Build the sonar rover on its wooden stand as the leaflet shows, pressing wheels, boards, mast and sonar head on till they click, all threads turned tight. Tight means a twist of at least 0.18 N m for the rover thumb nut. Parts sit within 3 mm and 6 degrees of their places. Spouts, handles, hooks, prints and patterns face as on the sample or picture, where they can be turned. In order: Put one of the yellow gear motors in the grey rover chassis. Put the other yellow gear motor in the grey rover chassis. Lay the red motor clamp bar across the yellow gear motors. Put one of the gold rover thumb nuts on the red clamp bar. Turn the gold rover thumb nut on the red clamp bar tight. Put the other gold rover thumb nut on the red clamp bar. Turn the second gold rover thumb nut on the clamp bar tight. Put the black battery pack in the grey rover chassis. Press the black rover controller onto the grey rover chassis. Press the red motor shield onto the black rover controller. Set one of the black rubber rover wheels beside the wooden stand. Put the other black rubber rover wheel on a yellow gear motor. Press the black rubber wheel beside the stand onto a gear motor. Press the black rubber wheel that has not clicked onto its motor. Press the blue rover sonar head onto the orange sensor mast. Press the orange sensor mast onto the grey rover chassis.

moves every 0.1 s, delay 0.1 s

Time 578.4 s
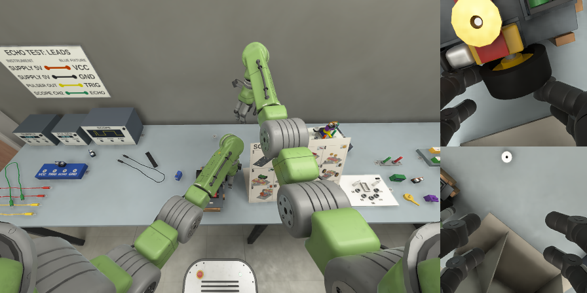C552 R528629397499600500568500574057t519463646i518537646m482537646r482463646e537582321 L511689352502600501533499594030t516511645i518465647m482456647r482545647e471622283 E500552

Lt507479491i500503500
L483503496i500506500
L480504496i500505500
L477504497t505483491i500505499
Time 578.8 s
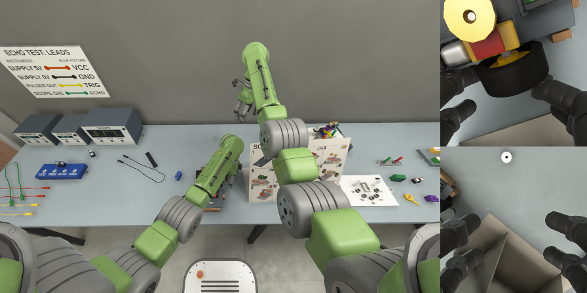C552 R528629396499600500568500574057t519463646i518537646m482537646r482463646e536582321 L511689352503600501534498594027t518510646i518466647m482456647r482545647e470622283 E500552

Li500507499
L477505497i500509498
Li500510498
Li500511497
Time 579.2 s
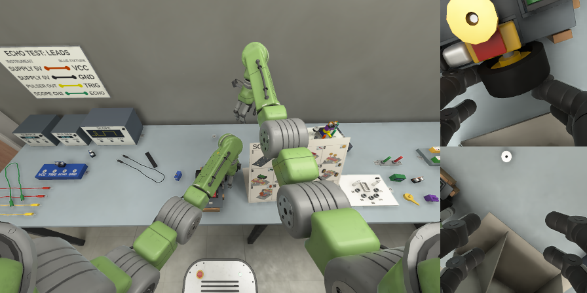C552 R528629397499600500568500574057t519463646i518537646m482537646r482463646e536582321 L510689352504600501534498594027t518511646i518468647m482456647r482545647e469622283 E500552

L479504498t504487494i500511497
L484503498
L490500498
L493499499
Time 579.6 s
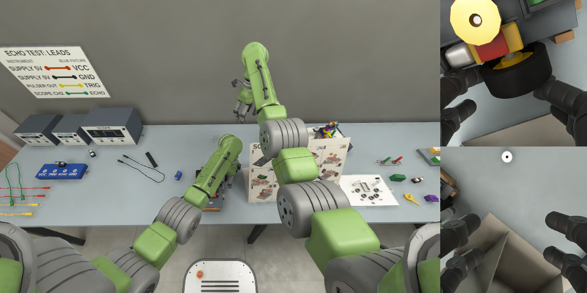C552 R528629397499600500568500574057t519463646i518537646m482537646r482463646e536582321 L511689352503600501534498594027t517513647i518469646m482456647r482545647e470622283 E500552

L495498499
L495499499499498502500i500499501
hold
Li500499501
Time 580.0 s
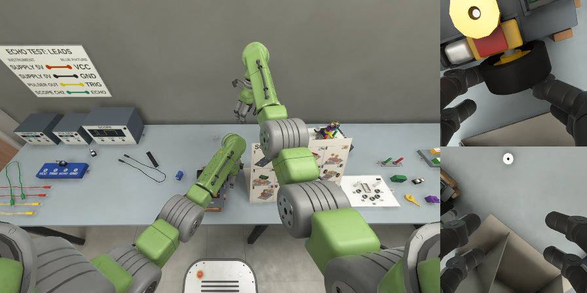C552 R529629397500600500568500574057t519463646i518537646m482537646r482463646e538582321 L513688352502600500534499594027t519511646i518468647m482456647r482545647e473621284 E500552

Li500502500
Li500504499
L493503497t503488494i500506498
L494504497
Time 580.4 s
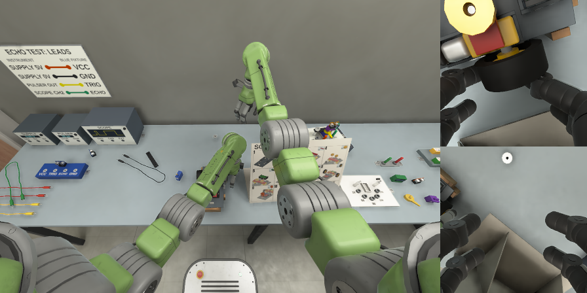C552 R529629396499600500568500574057t519463646i518537646m482537646r482463646e538582321 L513688352502600500533499594026t520509646i518467647m482456647r482545647e473621284 E500552

L495504497
L496503497
L498502497
L500500496
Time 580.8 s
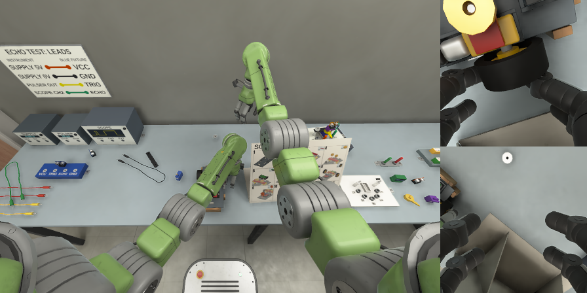C552 R529629396500600500568500574057t519463646i518537646m482537646r482463646e538582321 L514689352501600500533499594025t521509645i518468646m482456647r482545647e474621284 E500552

L502497495
L504496494i500502500
Li500501501
L500498497
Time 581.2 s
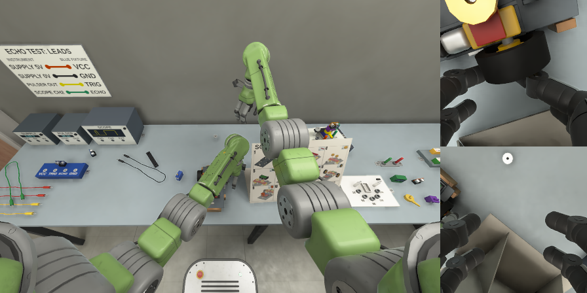C552 R529629396500600500568500574057t519463646i518537646m482537646r482463646e539582321 L516689351501600500533500594015t522500641i518470646m482456647r482545647e475620284 E500552

hold
hold
R507496492t500503500i500497500m500497500r500503500 L506497499t498518505i500504500m500518500r500481500
R517492485t500505500i500495500m500495500r500505500 L511493499500499500500t496535507
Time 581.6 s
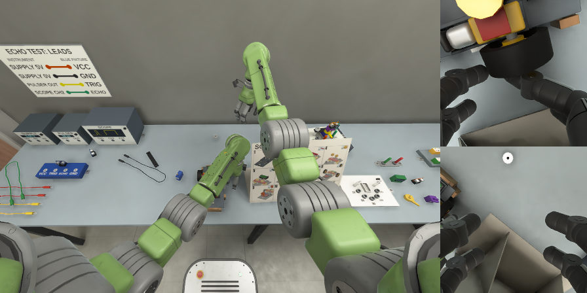C552 R529629396500600500568500574057t519463646i518536646m482537646r482463646e539583320 L516689351501600500532500595013t522498640i518470647m482456647r482544647e476620285 E500552

R529487476 L509482501500494500500t496531506
R538484469t500505500i500495500m500495500r500505500e520498476 L501471503500487500500t498513502e503494505
R543482465t500501500i500499500m500499500r500501500 L491465505500476500500t499499500
R544481464t500505499i500493499m500493499r500507499 L483466505500465500500
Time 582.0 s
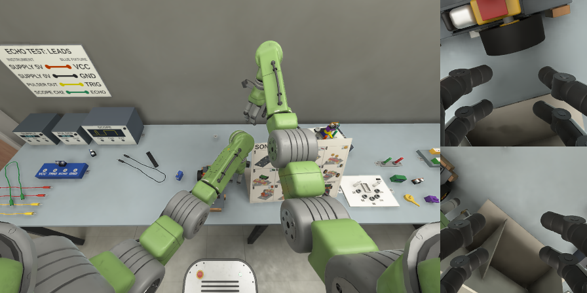C552 R542625387499600501567500574046t519469647i518531646m482531646r482468646e547584310 L518681352501600500520500598040t518529647i518473647m482473647r482527647e477618286 E500552

R542482465t500502500i500498500m500498500r500502500 L480473503500459500500
R539483468t500504499i500495499m500495499r500506499 L481479503499458500500t500499500
R531487475t500499501i500501501m500501501r500500501 L484486502499458500500
R522491482 L486490502499459500500
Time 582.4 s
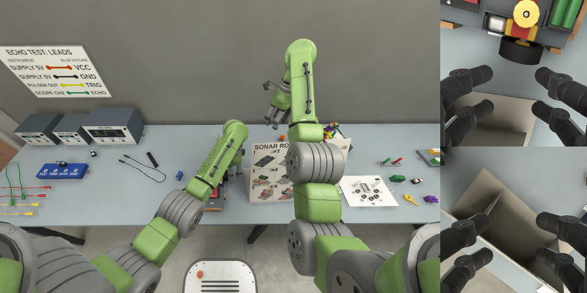C552 R559618374499600501568499574039t519472646i518527646m482528646r482473646e554582300 L511671354501600500464500593037t518526647i518473647m482473647r482526647e473613286 E500552

R511495490 L488495501499459501500
Rr500499500 L489496501500458501500
L490498499500458500500
L491498498500458500500
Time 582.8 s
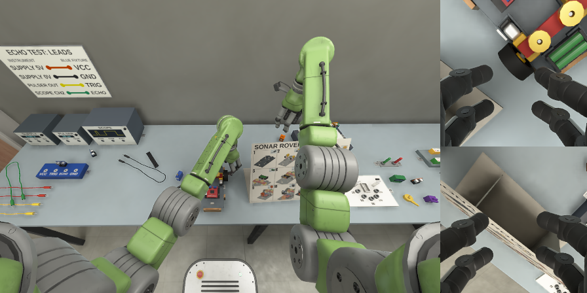C552 R563616371499600500568500574042t519471647i518529647m482529647r482471647e555580298 L507669355500600500418500557037t518526647i518473647m482473647r482526647e471611285 E500552

R499499498 L493498498500458500500
L494497498500459500500
L495496498500459500500
L496495497500459500500
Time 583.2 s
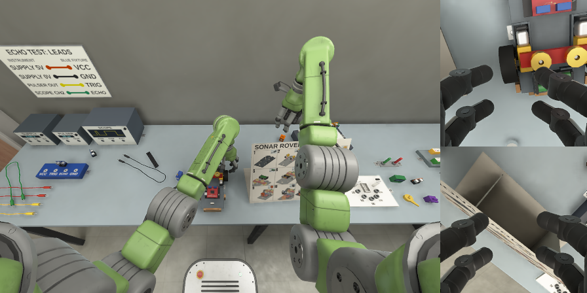C552 R563616371500600500568500574042t519470647i518529647m482529647r482471647e555580298 L504668354500600500400500502037t518526647i518473647m482473647r482526647e470608284 E500552

L497494496500460500500
L498493496500463500500
L498493497499471500500
L499495497499479500500
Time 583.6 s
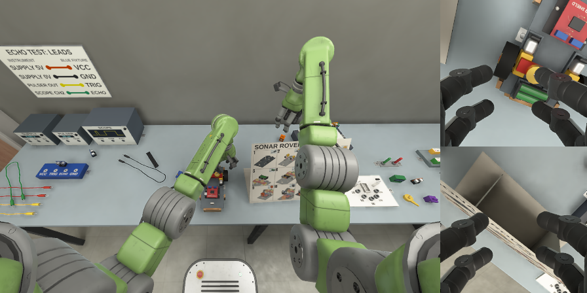C552 R563616371500600500568500574042t519470647i518529647m482529647r482471647e555580298 L503666353500600500413500450037t518526647i518473647m482473647r482526647e469605283 E500552

L499497498500489500500
hold
hold
L499499499500500500500
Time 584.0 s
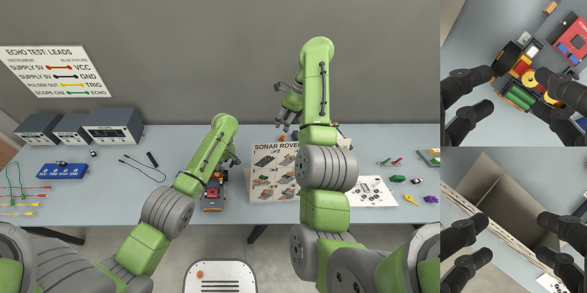C552 R563616371500600500568500574042t519470647i518529647m482529647r482471647e555580298 L503665353500600500421500438037t518526647i518473647m482473647r482526647e469604283 E500552

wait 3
L499499498
hold
R498499498
hold
hold
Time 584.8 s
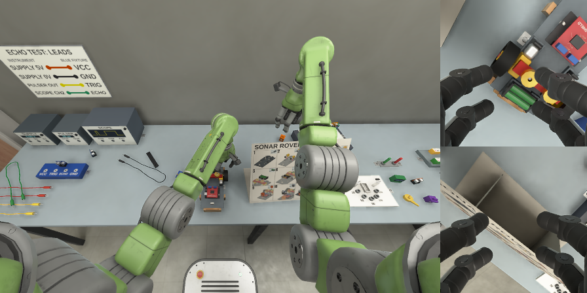C552 R563616371500600500568500574042t519471647i518529647m482529647r482471647e555580298 L503665353500600500421500438037t518526647i518473647m482473647r482526647e469604283 E500552

hold
B502503500
B508512500
B517526500
B526538500
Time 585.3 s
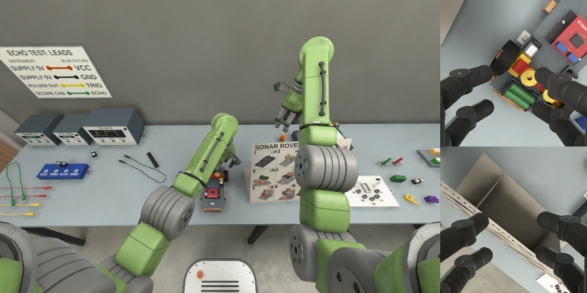C552 R562616371499600500568500574042t519471647i518529647m482529647r482471647e553580299 L502665353500600500421500438037t518526647i518473647m482473647r482526647e468604284 E500552

B531546500
B533548500
B531546500
B525537500
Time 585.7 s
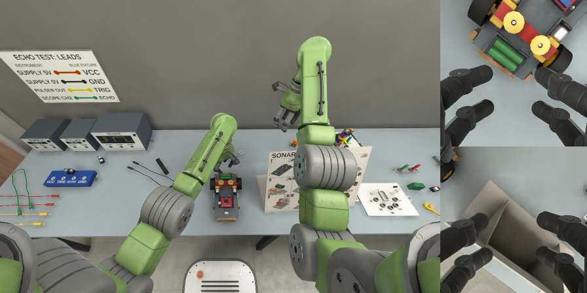C552 R562616371500600500567500574042t519471647i518529647m482529647r482471647e554580300 L503665353501600499421500438037t518526647i518473647m482473647r482526647e468604284 E500552

R507498494 B517525500
B508512500
B507504500
B513503500
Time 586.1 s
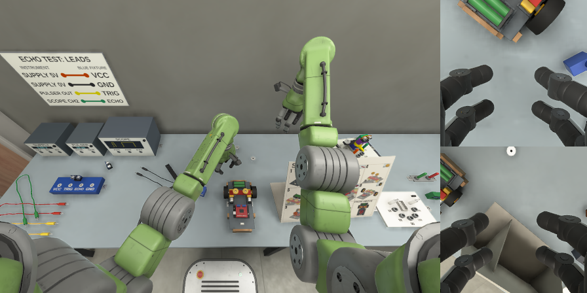C552 R564616370500600500568500574042t519471647i518529647m482529647r482471647e557580297 L504665352501600500421500438037t518526647i518473647m482473647r482526647e471604281 E500552

B526507500
B536511500
B543513500
B546514500
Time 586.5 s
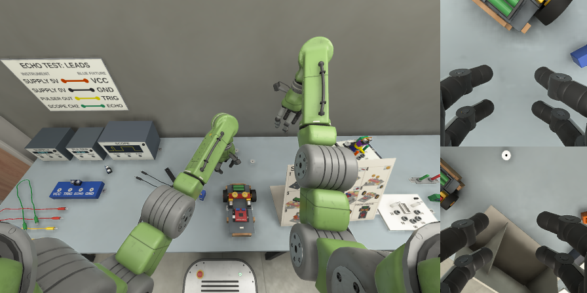C552 R562616372499600501568500574042t519471647i518529647m482529647r482471647e553581304 L502664354500600500421500438037t518526647i518473647m482473647r482526647e467604288 E500552

B546514500
B541513500
B533510500
B523506500
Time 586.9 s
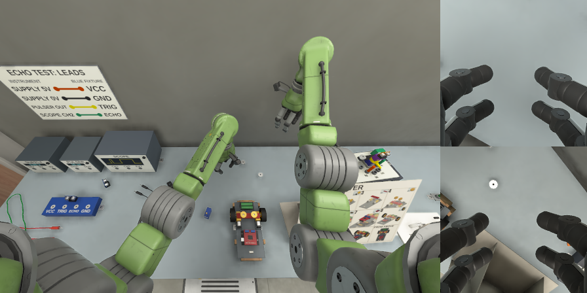C552 R563616370500600500568500574042t519471647i518529647m482529647r482471647e555580297 L503665352500600499421500438037t518526647i518473647m482473647r482526647e469604282 E500552

B511503500
hold
hold
hold
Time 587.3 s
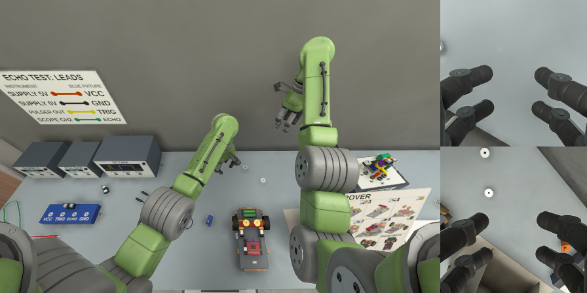C552 R563616370500600500568500574042t519471647i518529647m482529647r482471647e555580297 L503665352500600500421500438037t518526647i518473647m482473647r482526647e469604281 E500552

L499500500
hold
hold
hold
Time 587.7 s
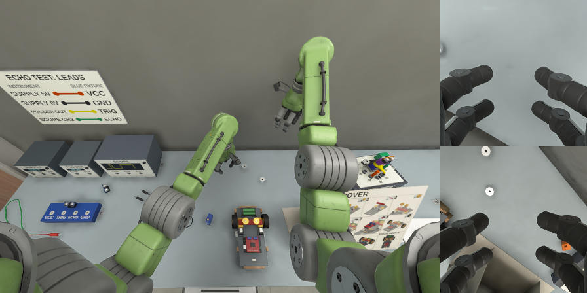C552 R563616371500600500568500574042t519471647i518529647m482529647r482471647e555580299 L503665353500600500421500438037t518526647i518473647m482473647r482526647e469604283 E500552

hold
hold
hold
L489498498
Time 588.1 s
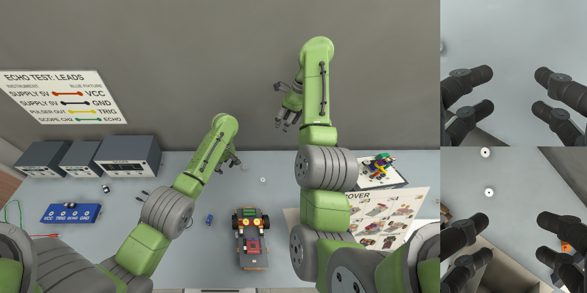C552 R563616371500600500568500574042t519471647i518529647m482529647r482471647e555580298 L503665353500600500421500438037t518526647i518473647m482473647r482526647e469604283 E500552

L478497498
L463497497
L453497495
L446498492
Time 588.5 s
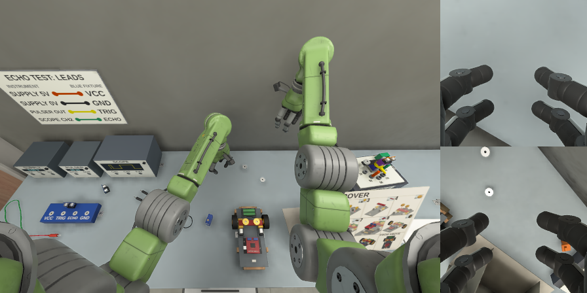C552 R563616371499600500568500574042t519471647i518529647m482529647r482471647e555580298 L492664352500600500421500438037t518526647i518473647m482473647r482526647e463605278 E500552

L445500490
L445502489
L446503489
L446503490
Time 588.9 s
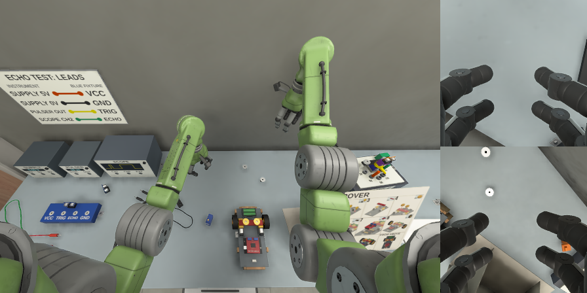C552 R563616371500600500568500574042t519471647i518529647m482529647r482471647e555580299 L470664349501600500421501438037t518526647i518473647m482473647r482526647e455607272 E500552

L446504490
L446505489
L446505488
L446505488
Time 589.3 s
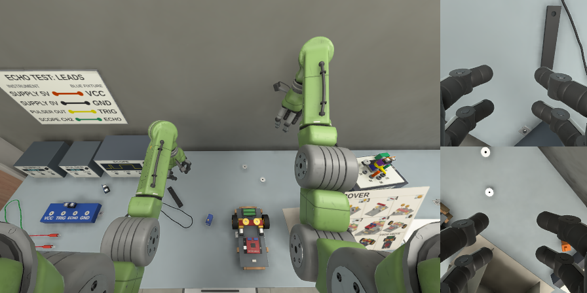C552 R563616371500600500568500574042t519471647i518529647m482529647r482471647e555580299 L448666344501600500421501438037t518526647i518473647m482473647r482526647e449609267 E500552

L447505489
L447506490
L447506491
L446506491
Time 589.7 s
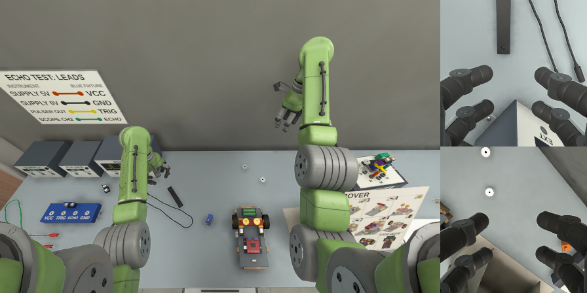C552 R563616371500600500568500574042t519471647i518529647m482529647r482471647e555580299 L429668341501600500421501438037t518526647i518473647m482473647r482526647e445610266 E500552

L446506490
L446506491
L446507492
L446508494
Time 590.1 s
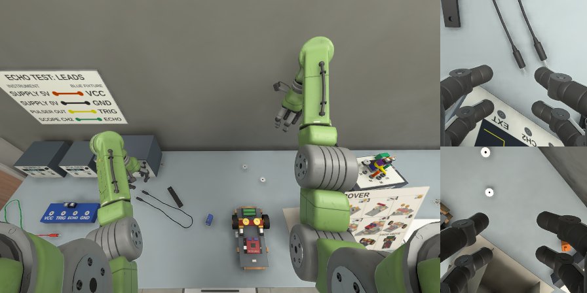C552 R563616371500600500568500574042t519471647i518529647m482529647r482471647e555580299 L404671337501600500421501438037t518526647i518473647m482473647r482526647e437612268 E500552

L446509496
L447510499
L448511503
L450513508
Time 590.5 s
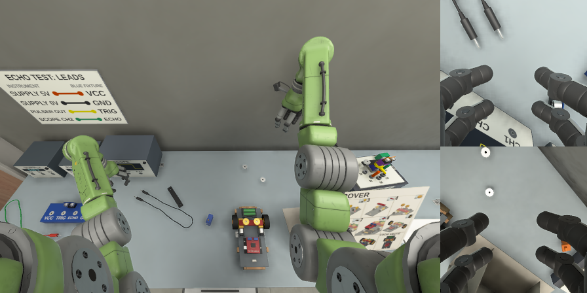C552 R563616371500600500568500574042t519471647i518529647m482529647r482471647e555580299 L384675336501600499421501438037t518526647i518473647m482473647r482526647e429613273 E500552

L455513512
L466511512
L478507510
L490503506
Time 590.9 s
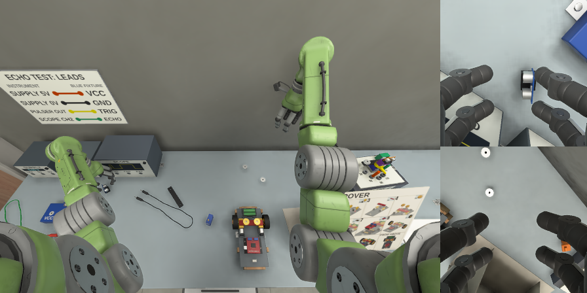C552 R563616371500600500568500574042t519471647i518529647m482529647r482471647e556580298 L366681339501600499421501438037t518526647i518473647m482473647r482526647e416611282 E500552

hold
Le503516499
Le503515499
hold
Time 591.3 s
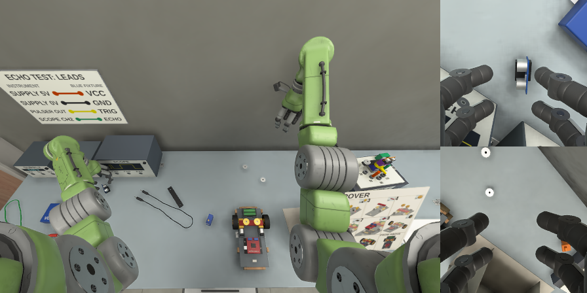C552 R563616371500600500568500574042t519471647i518529647m482529647r482471647e556580298 L363682341500600500421500438037t518526647i518473647m482473647r482526647e414613284 E500552

hold
L497504498
L493509497
L493515496
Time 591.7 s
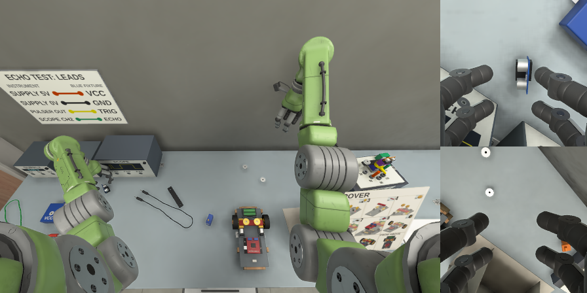C552 R563616371500600500568500574042t519471647i518529647m482529647r482471647e556580298 L362683341500600500421500438037t518526647i518473647m482473647r482526647e413613284 E500552

L495519497
L498520497
L500518498
L501514499501500501500
